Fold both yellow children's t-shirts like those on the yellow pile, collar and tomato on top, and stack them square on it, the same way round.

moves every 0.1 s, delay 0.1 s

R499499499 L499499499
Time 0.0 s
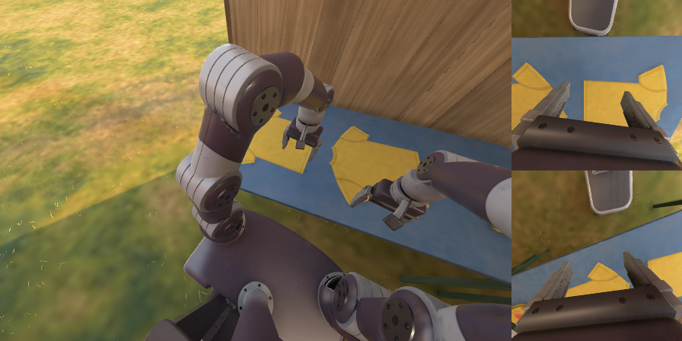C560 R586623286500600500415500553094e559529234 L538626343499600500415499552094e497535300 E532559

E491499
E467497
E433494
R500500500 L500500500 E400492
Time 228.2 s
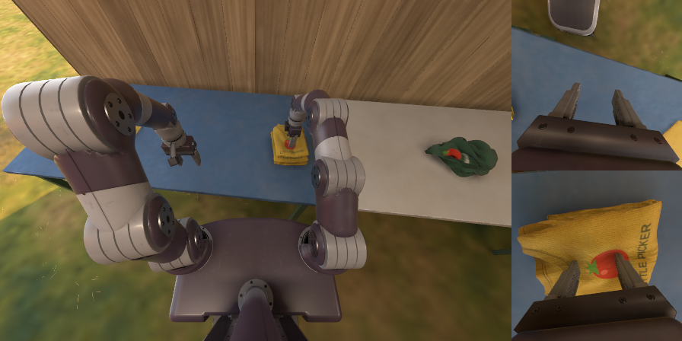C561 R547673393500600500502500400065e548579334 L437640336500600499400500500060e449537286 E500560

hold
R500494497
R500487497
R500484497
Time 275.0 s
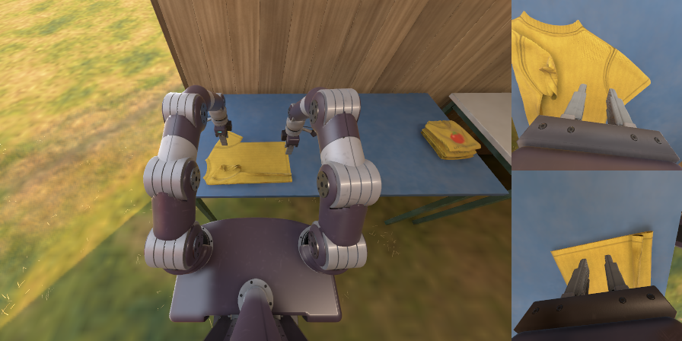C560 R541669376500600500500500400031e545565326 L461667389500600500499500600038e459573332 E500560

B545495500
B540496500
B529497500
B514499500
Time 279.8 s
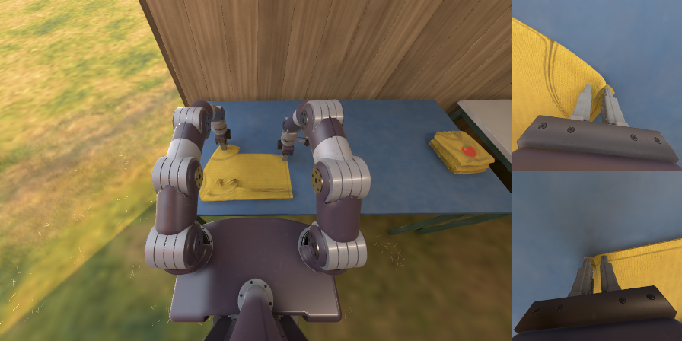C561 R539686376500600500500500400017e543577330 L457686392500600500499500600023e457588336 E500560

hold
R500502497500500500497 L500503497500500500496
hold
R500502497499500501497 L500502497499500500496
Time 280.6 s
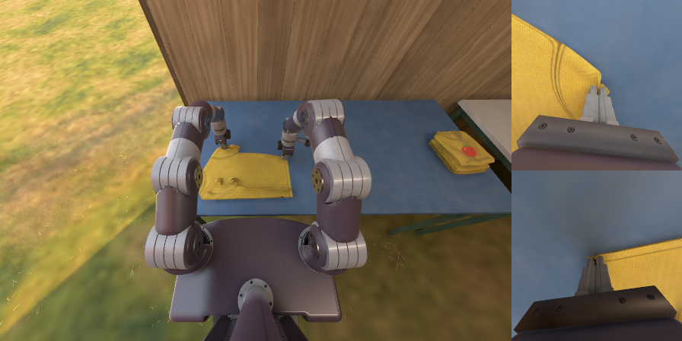C561 R539686375500600500500500400004e543576329 L458686391500600501499499600004e457587336 E500560

R500502497
hold
L500503497499500500490
R500503497
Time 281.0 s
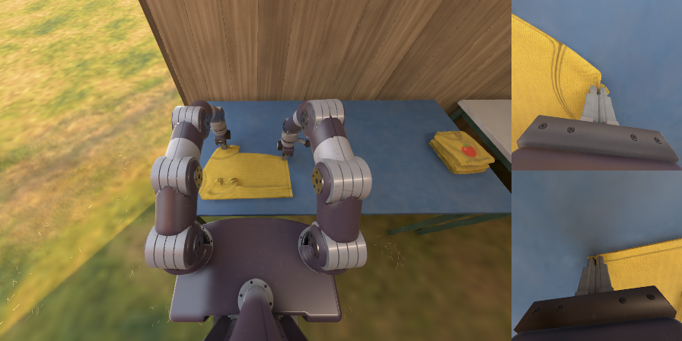C561 R539686375500600501500501400004e543576329 L458686391500600501499499600004e457586336 E500560

hold
R500502497
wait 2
R500500498 L499498497
R500498498499499500500 L499493497
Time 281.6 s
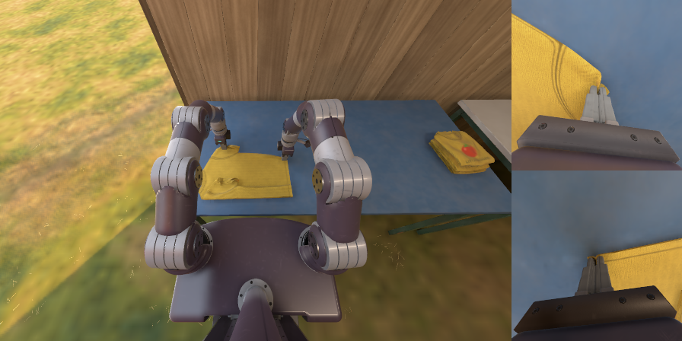C561 R539686374500600500500500400004e543576329 L457686390500600500500500600004e457586335 E500560

R500496498 L500490497
R500494498 L500487497
R500493497 L500486496
R500493497 L500486496
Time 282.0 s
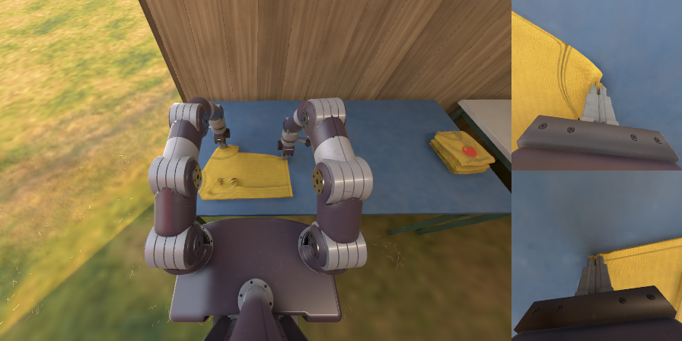C561 R539684374500600500501500400004e543574328 L457681389500600500500500600004e457582334 E500560

R500493497 L500485495
R500493497 L500485493
R500493496 L500485491
R500493495 L500485490
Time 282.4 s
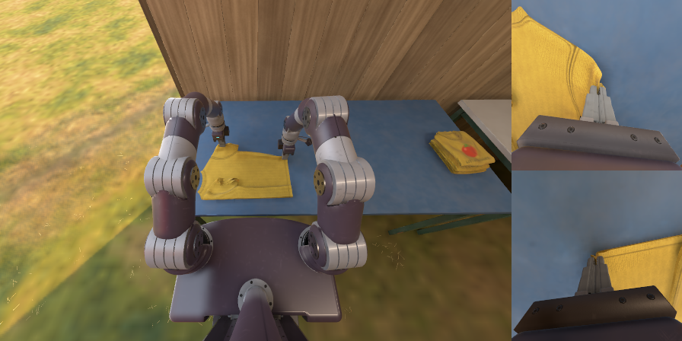C561 R539681372500600500501500400004e543572326 L457675386500600500500500600004e457576331 E500560

R500493495 L500485489
R500493494 L500486487
R501493493 L499486485
R501493493501500500500 L499487484501500500500
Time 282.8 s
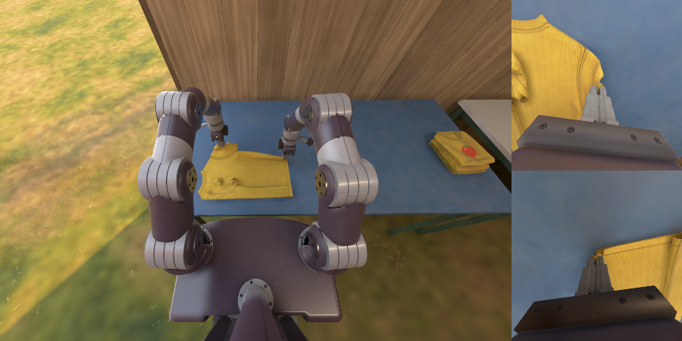C561 R539679370500600500501500400004e543569325 L457669381500600500500500600004e456568327 E500560

R500494492503500500500 L499488482502500500500
R500495491505500500500 L500489481503500501500
R500496490505500500500 L500491480503500501500
R500496491505500500500 L499493479503500500500
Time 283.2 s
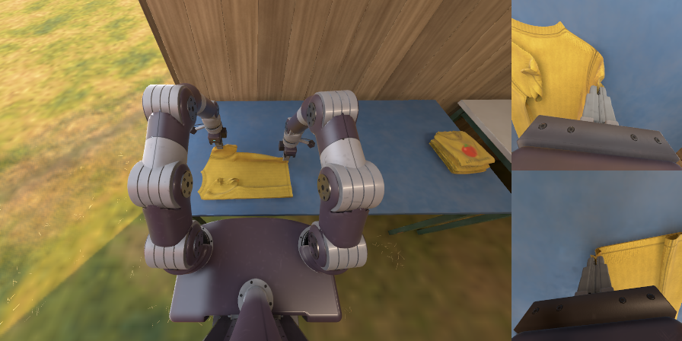C561 R539676367500600507501507400004e543564321 L457665373499600505500495600004e457560320 E500560

R500497491505500500500 L499495478503500500500
R500498491506500500500 L499496478504500500500
R501499491506500500500 L499498478504500500500
R501500492506500500500 L499500478504500500500
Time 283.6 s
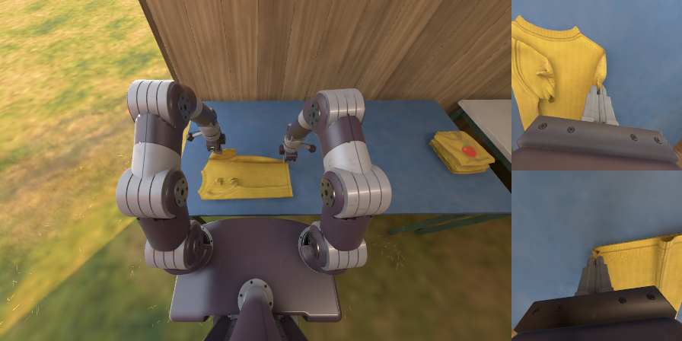C561 R539676363500599515501515401004e543561317 L457664363500599511500489599004e456554313 E500560

R501501493506500500500 L499502479504500500500
R500501493505500500500 L500503479504500500500
R500501494505500500500 L500505480504500500500
R500502494506500500500 L499506481503500500500
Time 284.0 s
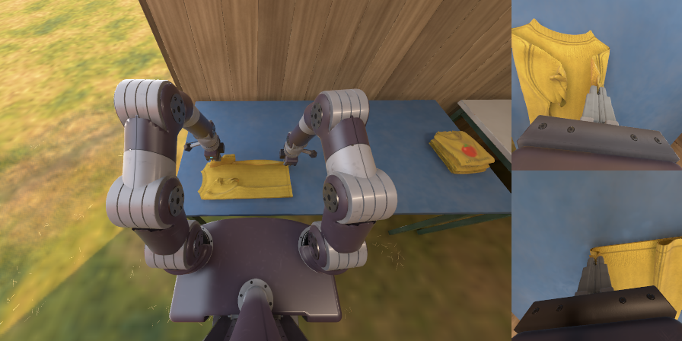C561 R539677361500598522501522402004e543560315 L457665356500599516500484599004e456551308 E500560

R500502494506500500500 L499507483503500500500
R500503494505500500500 L499508484504500500500
R500503495505500500500 L500508485504500500500
R500503495505500500500 L500509486504499500500
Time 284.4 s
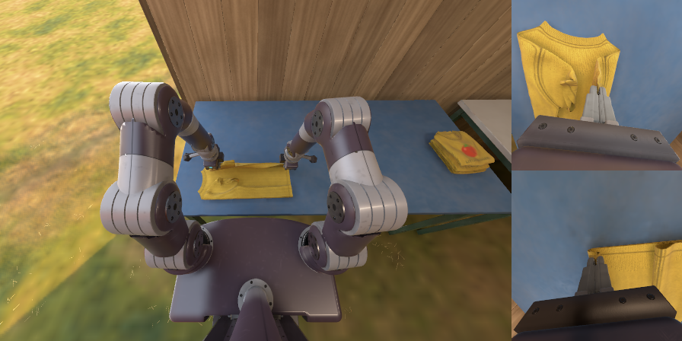C561 R539678359500596530501530404004e543562309 L456669349500598521500479598004e456551306 E500560

R500503496505500500500 L500510488504500500500
R500504496505500500500 L500510490504500500500
R500504496505500500500 L499509492503500500500
R500504497504500500500 L499509492503500500500
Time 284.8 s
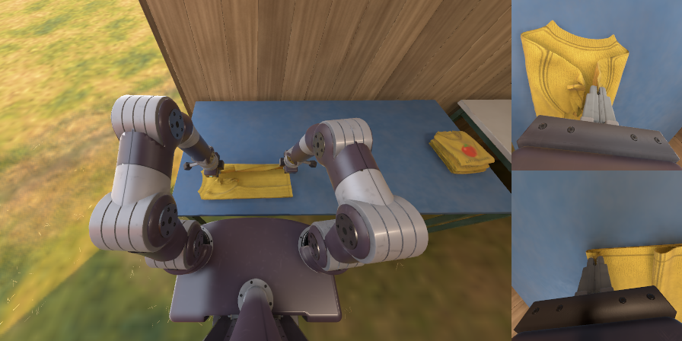C561 R539680358500593536501536407004e544568300 L456674345500596526500474596004e456555301 E500560

R501504498504500500500 L500509494503500500500
R501504498504500500500 L500510495503500500500
R500504498503500500500 L500509496
R500503498502500500500 L500508497
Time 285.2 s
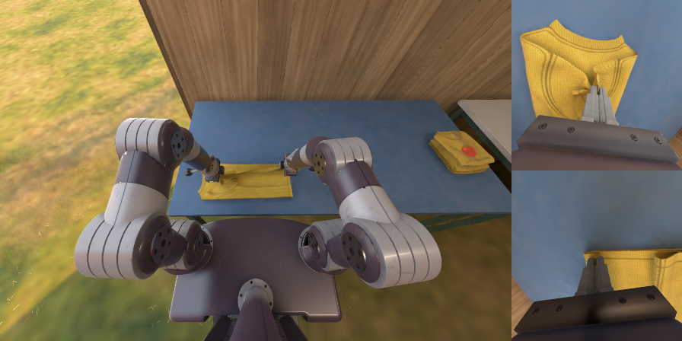C561 R539682357499591541501541409004e544573294 L456678343500595530500470595004e456561296 E500560

R500503499 L500507498501500500500
R500502499 L500506499
hold
hold
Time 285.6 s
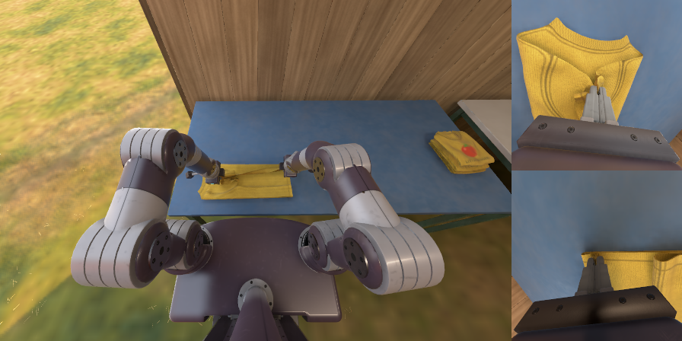C561 R539683357499591542500542409004e544574293 L456681343500595530500470595004e456564294 E500560

hold
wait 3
R501500498 L500497497499500500500
R501499497499500500500 L500495494498500500500
R500499497498500500500e498493509 L500494492497500500500e500495501
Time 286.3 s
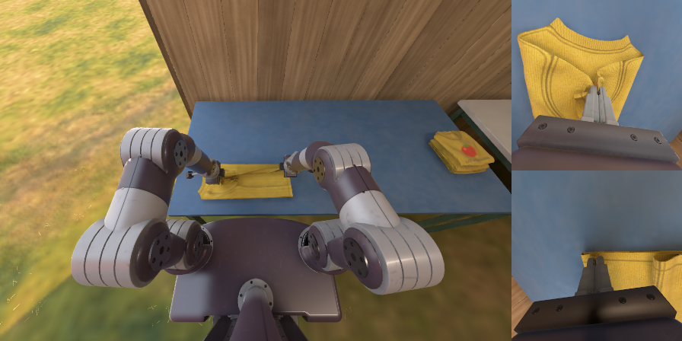C561 R539683357499591541501541409004e545574294 L456680342500596529500471596004e456563295 E500560

R500499496497500500500 L500494491497500500500
R500499495 L500496490496500500500
R500499495498500499500 L500499490495500500500
R500499495497500499500 L500500490496500500500
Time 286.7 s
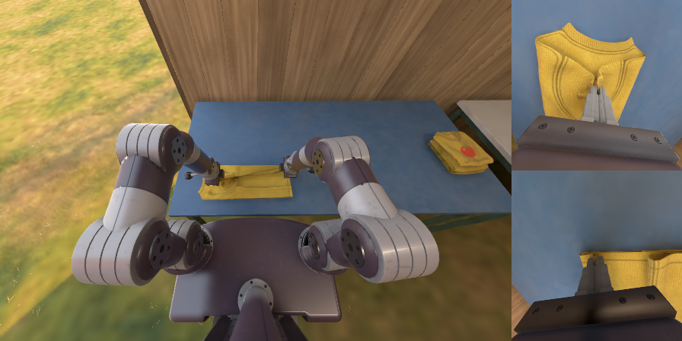C561 R539684355500593538501538407004e544572297 L456680338500597523500477597004e456561295 E500560

R500499496497500500500 L499501490496500500500
R500499496 L499502492497500500500
R500499496499500500500 L500502493497500500500
R500499497499500500500 L500501495
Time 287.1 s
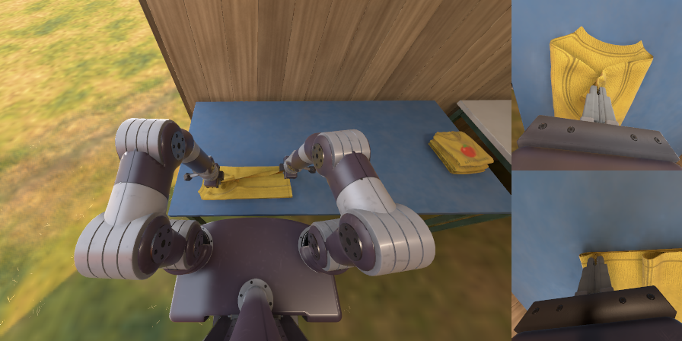C561 R539684353500594535501535406004e544570298 L456681335500598519500481598004e456560296 E500560

L500500498e501492522
Le501492522
Le501492522
hold
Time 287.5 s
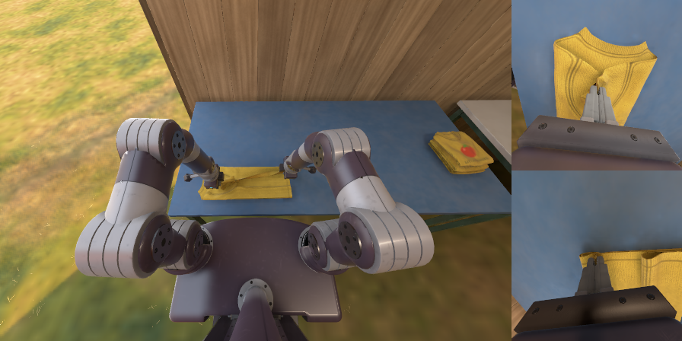C561 R539684353500594534501534406004e544570299 L456681334500598517500483598004e456560296 E500560

hold
R501497497498501500514 L500499497499499500514
R501496495497501500500 L500498495498499500500
R500497497498500500500 L500498496
R500498499499500500500 L500498498
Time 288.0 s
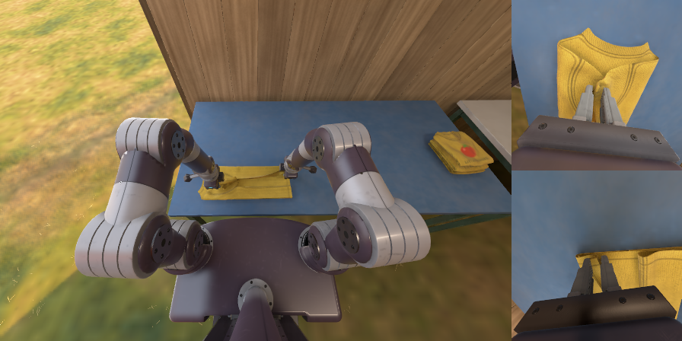C561 R539683352500595531500531405018e543567302 L456680333500599516499484599018e456560296 E500560

R500495499498500500500 L500496499499500500500
R500493498497500500500 L500493499499500500504
R500491498497500500500e499493506 L500492499498500500500e501492502
R500490497496500500505 L500491499498500500503
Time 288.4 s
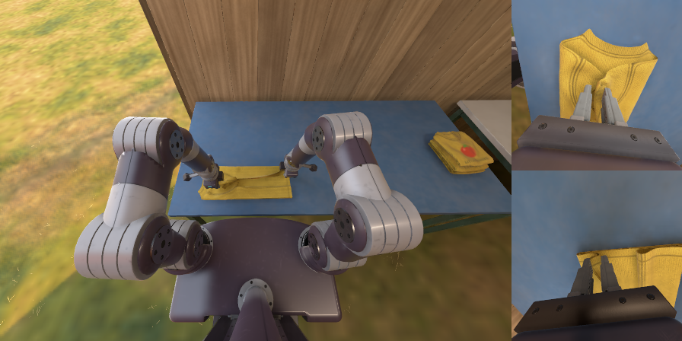C561 R539681352500596528500528404018e543564304 L456678333500599514499486599022e456558296 E500560

R500489496495500500500 L501491498498500500500
R500489496495500500508 L500490499498500500503
R500489497495500500500 L500490499497500500500
R500492495494500500513 L500490499497500500505
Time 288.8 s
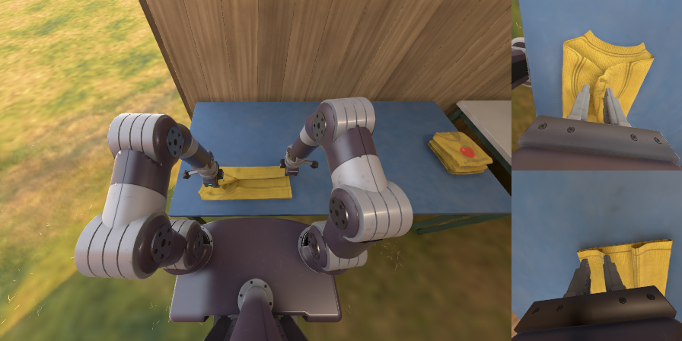C561 R539677351500598521500521402026e543558309 L456675333500599510499490599028e456556295 E500560

R498494494494500500500 L501492499497500500500
R495494494495500500514 L501493499497500500515
R492495493496500500500 L501494501
R489495492496500500512 L502496502498500500515
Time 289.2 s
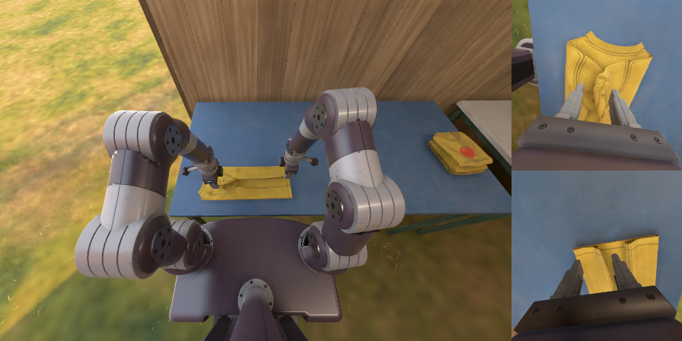C561 R537675348500599513500513401053e541555310 L457672333500600507499493600048e456555295 E500560

R486495491495500500500 L503496504497500500500
R484495491496500500512 L504496506498500500513
R483496492496500500500 L505497507498500500500
R482497491496500501510 L506497507498501500510
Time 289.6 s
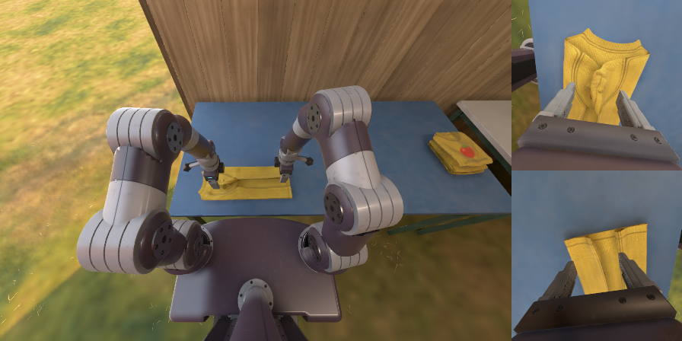C561 R530673345501600507500507400077e538554309 L458671336500600503499497600076e457555297 E500560

R482498491496500501500 L506497507
R483499491497500500507 L505498506499500500508
R485499492497500500500 L504499506
R487499494 L504499505499500500500
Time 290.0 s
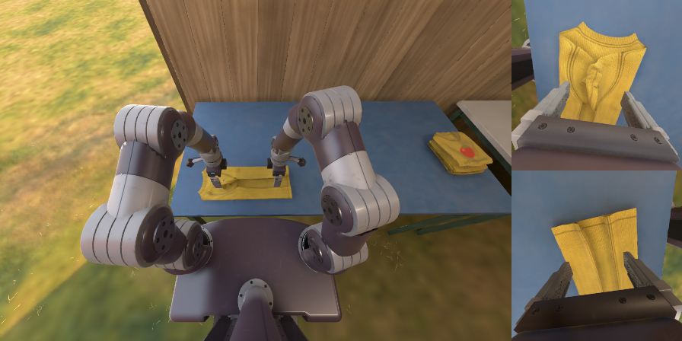C561 R523673341501600501500501400094e533554308 L460670339500600501499499600094e458556299 E500560

R493499496499500501500 L503499503
R498499498
hold
L500499499
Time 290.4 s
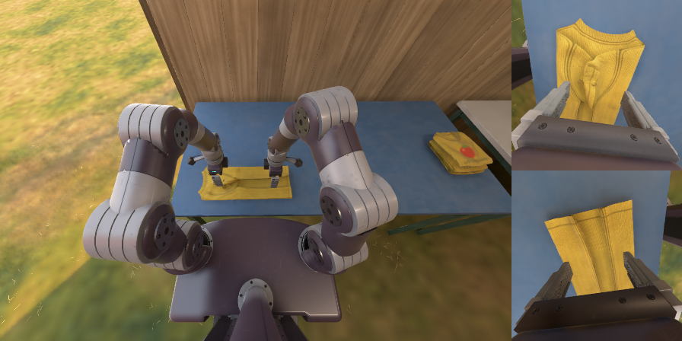C561 R521673340500600500500500400094e532554308 L461670340500600500500500600094e458556300 E500560

Re501504497 L500500499500500500460e500505495
R500502500 L501502498500500500460e500506496
R500505499 L502504496500500500460e501503499
R500508499 L502506496500500500468e501502505
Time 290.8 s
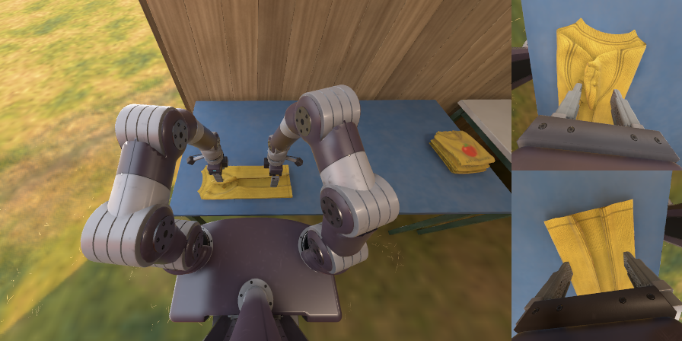C561 R521672341500600501500501400094e533554308 L461669339500600500500500600036e458556299 E500560

R501511499 L501510497e501505507
R501511500499499500500 L501511499
R500511499 L501512498
R500512498 L500512499
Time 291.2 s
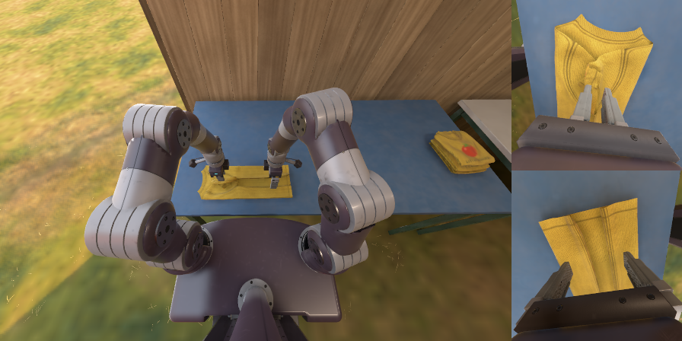C561 R521678340500600499501499400094e532558311 L462675339500600500500500600022e459558302 E500560

R500512499 L500512499
R500511499 L500512499
R500510499 L500512499
R500509499 L500510499
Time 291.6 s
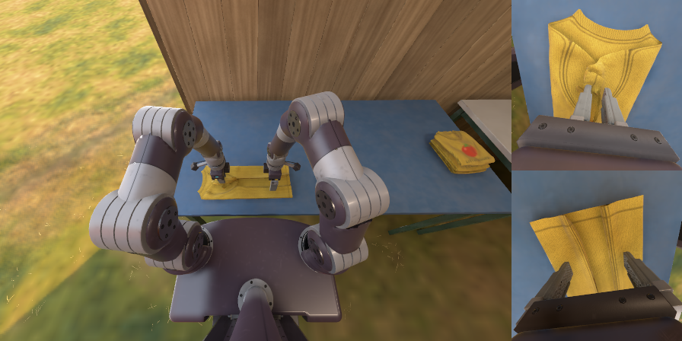C561 R521683340500600499501499400094e530561313 L462681339500600500500500600022e459562305 E500560

R500507499 L500507499
R500503500 L500504499
hold
hold
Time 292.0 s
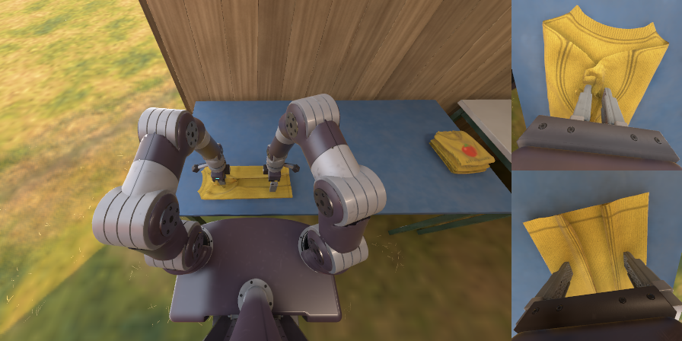C561 R521684341500600499501499400094e530563315 L462682339500600500500500600022e459564306 E500560

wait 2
R501500499
R501501499 L500500499
R500501499 L501501499
R500501499 L501502499
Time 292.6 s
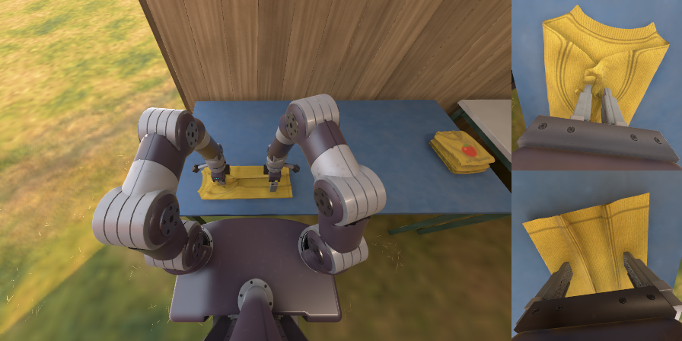C561 R521685341500600500501500400094e530563315 L462683339500600500500500600022e459564306 E500560

R500501499 L500502499
R500501499
R500501499 L500501500
L500502500
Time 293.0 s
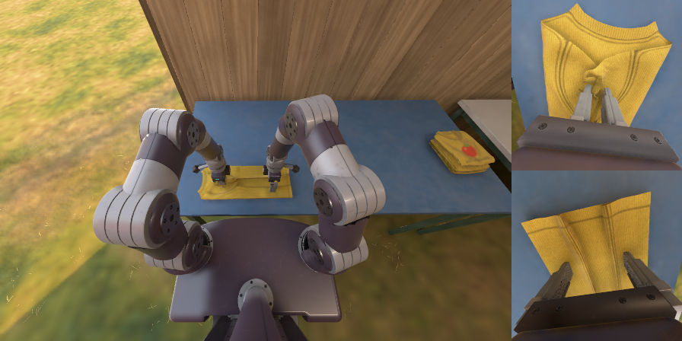C561 R521685341500600500501500400094e530564315 L462684339500600500500500600022e459564307 E500560

L500501499
R500501499
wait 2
L500500500
R501501497500503500500 L501501504500503500500
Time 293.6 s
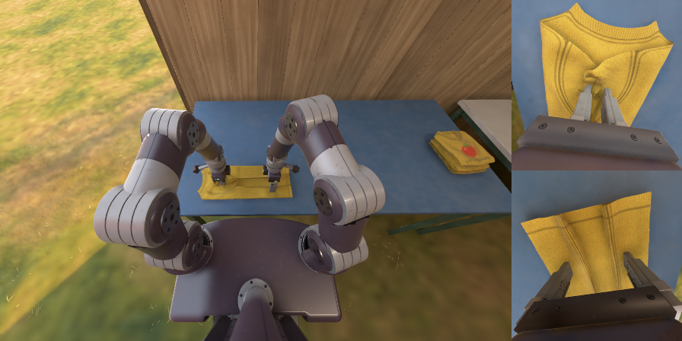C561 R521685341500600500501500400094e530564315 L462684339500600500500500600022e459565307 E500560

R502501494500506500500 L502501508500506500500
R502500492499509500500 L502500510500508500500
R502501492499510500500 L502500511500509500500
R501501492500510500500 L503500513501510500500
